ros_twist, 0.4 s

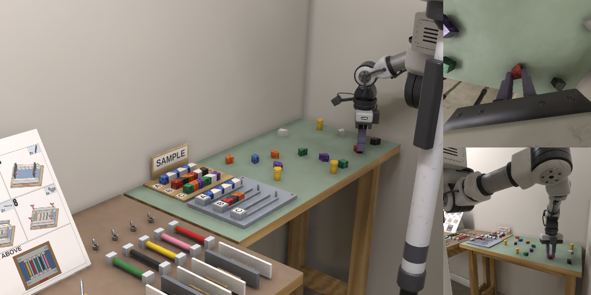R 618 -211 23, 0 -1 -100, 70 -71 0, 19. Base. Camera -589 1162 701, 76 -54 -36, -57 -82 1

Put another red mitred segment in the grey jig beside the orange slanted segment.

twist: {linear: {x: 0.001, y: 0.006, z: 0.046}, angular: {x: 0.00, y: 0.00, z: 0.02}}
gripper: {position: 0.013}
cmd_vel: {linear: {x: 0.000, y: 0.000}, angular: {z: 0.000}}
